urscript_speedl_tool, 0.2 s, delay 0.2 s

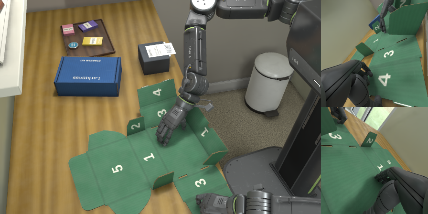R 61 945 725, -3 100 -2, -71 -4 -70, 81, tips 13 -10 103, 17 88 105, 3 89 106, -11 90 102, -24 88 86. L 161 955 451, -12 99 6, 89 13 -43, 30, tips 10 -10 91, 13 -67 91, 5 -37 62, -8 -34 55, -18 -33 50. Base. Camera 958, 1 74 67, 100 -1 0

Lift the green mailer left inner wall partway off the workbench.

speedl(in_tool([0.000, 0.000, 0.000, 0.00, 0.00, 0.00]), a=5) # right
rq_move(0) # right
set_thumb([0.000, 0.000, 0.000]) # right
set_index([0.000, 0.000, 0.000]) # right
set_middle([0.000, 0.000, 0.000]) # right
set_ring([0.000, 0.000, 0.000]) # right
set_little([0.000, 0.000, 0.000]) # right
speedl(in_tool([0.024, -0.039, -0.066, 0.00, 0.00, 0.00]), a=5) # left
rq_move(169) # left
set_thumb([0.000, 0.000, 0.000]) # left
set_index([0.000, 0.000, 0.000]) # left
set_middle([0.000, 0.000, 0.000]) # left
set_ring([0.000, 0.000, 0.000]) # left
set_little([0.000, 0.000, 0.000]) # left
set_base([0.000, 0.000, 0.00])
